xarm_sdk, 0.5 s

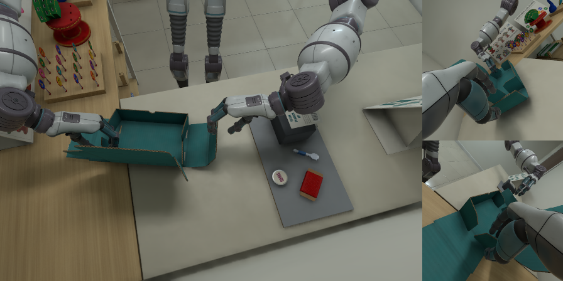R 742 -251 891, 22 15 -96, -30 95 8, 38, tips 22 28 153, 30 86 155, 6 86 154. L 689 128 948, 20 -37 -91, -4 92 -39, 38, tips 21 -29 153, 30 -87 154, 6 -88 154. Base. Camera 1036 76 1633, -40 2 -92, -4 100 4
right.set_servo_cartesian([741.5, -250.8, 891.0, 175.2, 14.7, -163.5])
right.set_gripper_position(270)
right.move_thumb(21.8, 28.2, 153.4)
right.move_index(29.8, 86.5, 154.5)
right.move_middle(5.8, 86.5, 154.4)
left.set_servo_cartesian([688.8, 128.2, 947.7, -156.8, 9.9, -173.6])
left.set_gripper_position(272)
left.move_thumb(21.3, -29.0, 153.0)
left.move_index(29.9, -87.3, 154.5)
left.move_middle(5.7, -87.7, 154.3)
base.move(0.0, 0.0, 0.0)

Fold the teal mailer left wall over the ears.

right.set_servo_cartesian([738.9, -250.1, 884.3, 175.3, 14.7, -163.6])
right.set_gripper_position(151)
right.move_thumb(20.9, 36.6, 153.4)
right.move_index(29.7, 76.9, 154.5)
right.move_middle(5.8, 76.9, 154.5)
left.set_servo_cartesian([699.6, 109.6, 917.8, -161.7, 7.6, -178.6])
left.set_gripper_position(187)
left.move_thumb(21.3, -34.8, 152.9)
left.move_index(29.9, -80.8, 154.3)
left.move_middle(5.8, -83.1, 154.1)
base.move(-0.2, 0.2, 0.0)
